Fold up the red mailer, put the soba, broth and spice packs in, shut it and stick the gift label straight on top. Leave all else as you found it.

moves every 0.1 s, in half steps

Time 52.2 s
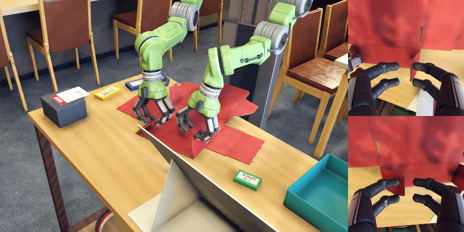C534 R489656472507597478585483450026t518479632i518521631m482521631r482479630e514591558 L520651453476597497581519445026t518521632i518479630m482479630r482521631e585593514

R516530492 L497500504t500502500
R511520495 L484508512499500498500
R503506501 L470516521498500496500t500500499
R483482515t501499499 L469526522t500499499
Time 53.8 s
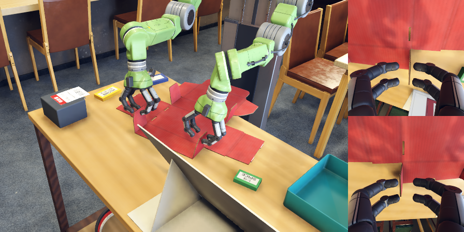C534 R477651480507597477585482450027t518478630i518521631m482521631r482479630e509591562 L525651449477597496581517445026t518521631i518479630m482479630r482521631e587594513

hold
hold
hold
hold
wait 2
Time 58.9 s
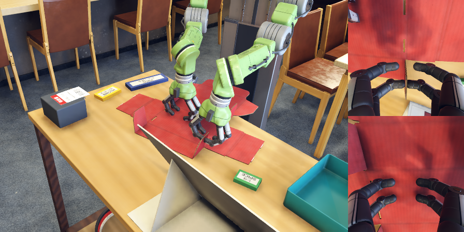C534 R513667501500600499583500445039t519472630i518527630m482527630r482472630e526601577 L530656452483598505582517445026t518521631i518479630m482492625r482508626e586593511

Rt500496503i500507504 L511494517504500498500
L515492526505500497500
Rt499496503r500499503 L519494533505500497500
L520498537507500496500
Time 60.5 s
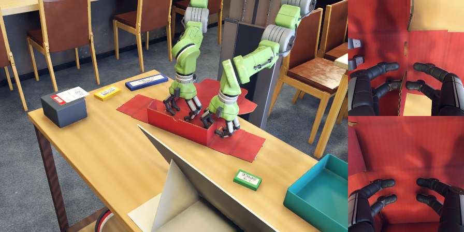C534 R513667501500600499583499445040t518472631i518528631m482529631r482473631e526601577 L541662472490598516583517447026t518521631i518479630m482491624r482507622e594599522

Lm500510494r500493498
Rr500495502
Rm500501502 L498508501m500508496r500495499
L496506500501498497500m500503499r500498500
Rt500497502 L495502498500496500500m500500501r500500501
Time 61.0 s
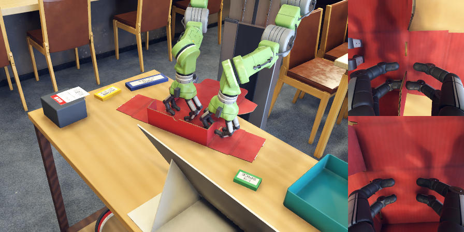C534 R513667501500600499584499445040t519472631i518528631m482528631r482473631e526601577 L541662472490598516584517448026t518521631i518479630m482491625r482507622e594599522

L494496492500496500500t500502500i500498500m500499500r500501500
L494490487t500503500i500497500m500498500r500502500
R499516507t499498502r500495502 L490486485t500503500i500496500m500497500r500502500
R497506508m500501501 L488484484t500505500i500494500m500491502r500509503
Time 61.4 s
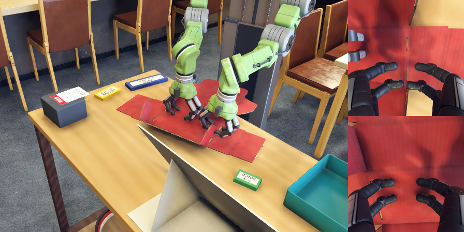C534 R513667501500600499584499445041t518471631i518528631m482528631r482472631e526601578 L539660469490598516585517449032t518524631i518476630m482488625r482509622e593598521

R496492506i500508503 L487484482i500494500m500488504r500513505
R498474505 L489480481i500497500m500488504r500515506
R496448506500498496500t500501499m500499499r500501500 L494454492i500501500m500492503r500511505
R495426509498498492500t500502498i500496498r500503498 L495428504t500499500m500495502
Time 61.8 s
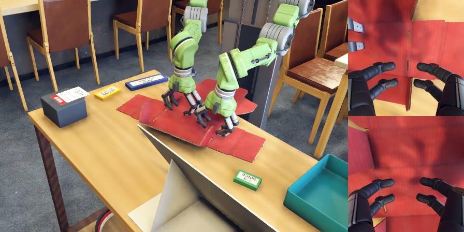C534 R512659502503600500584498446049t518470632i518535634m482529631r482469632e526600578 L537652466490598516585517449039t518528631i518473630m482476629r482525629e590595517

R494414514498498487500i500493497r500504498 L476428528491500495500t500499500
R487412520499496485500 L449444550484502490500r500501501
R476430541497498486500 L429472564480502486500
R467456565498500487500 L427502565480500486500
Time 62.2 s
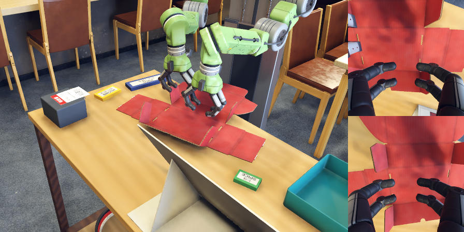C534 R509643509512599497584488447041t518472631i518529631m482528631r482472630e525595581 L526643476497600504585504448037t518527631i518474630m482474630r482526630e586593522

R463480583497500490500 L450546544487500491500
R464498585496500493500 L479582521
R474528566499500494500 L498598505
R484552539 L503594501499500503500
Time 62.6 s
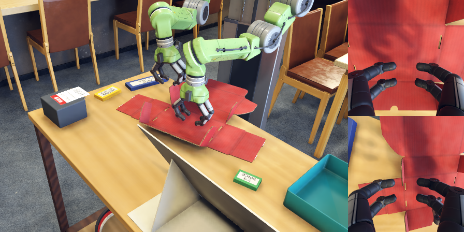C534 R502646524518598495583482447041t518472631i518528631m482528631r482472630e527596594 L521660480501600500585499447037t518527631i518474630m482474630r482526630e583597526

R494556519 L504578498
R499544507 L504558498
R501524502498500501500 L503530501
hold
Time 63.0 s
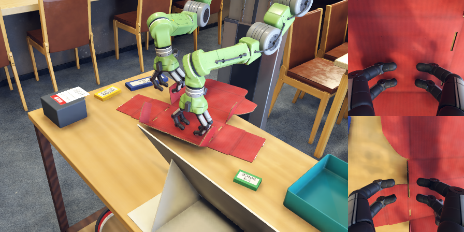C534 R502653525518598495583482447041t518472631i518528631m482528631r482472630e527599595 L521667479500600499585500448036t518527629i518475629m482475629r482526629e583598525

Li500498502m500498502
Lt500500502i500498503r500500502
hold
Lm500497503
Lt500500503i500497504r500501503
R497502499
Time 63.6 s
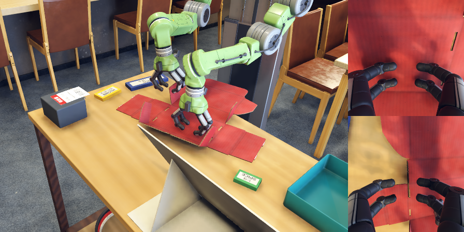C534 R502653525518598495583482447041t518472631i518528631m482528631r482472630e527599595 L521667479499600499585500448036t518526630i518475629m482475630r482526630e582598525

Lm500496503
Li500496504
hold
Lm500495503
Rt501513501i500495503 Li500495504
Rt501510505 Lt500500503
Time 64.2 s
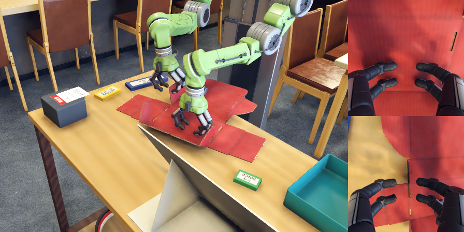C534 R502654525517598495583482447032t518478632i518527632m482528631r482472630e527599595 L521667479499600499585500448036t518526630i518475630m482475630r482526630e582598525

Rt500511504i500494502 Lr500502503
Rt500513502i500492500 Lm500494503
Rt500514499i500492499 Li500494504
R499500498t500515498i500491499 Lt500501502
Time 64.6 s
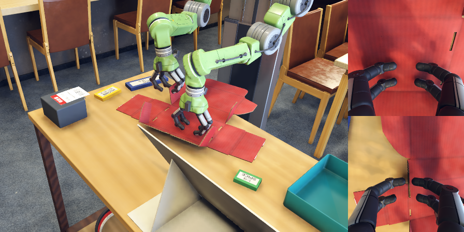C534 R502654525517598495583482447008t519494634i518518633m482528631r482472630e527599595 L521667479500600499585500447035t518526631i518474630m482474631r482526631e582598525

Rt500511499i500491499
Ri500492498 Lr500503502
Rt500507498i500491497
Rt500509495 Lt500502502i500493504
